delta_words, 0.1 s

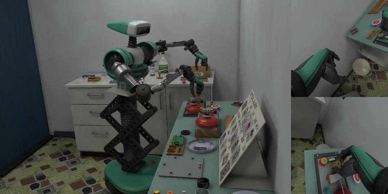R 307 570 1972, -1 100 -1, 82 1 57, 20, tips 15 29 125, 24 64 126, 6 64 126, -10 40 66, -21 39 60. L 403 455 2263, 1 100 0, -83 1 55, 41, tips 15 -9 125, 15 -85 126, 6 -43 74, -10 -40 66, -21 -39 59. Base. Camera 648, -2 28 96, 100 7 0

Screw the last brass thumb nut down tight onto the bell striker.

R up 1 away 1 tipaway 1 cw 2 tipright 1 close 17t501511497i499492497m500497497r500500497l500500498 L right 0 close 1t500500500i500500500m500500500l499500500 B500500500
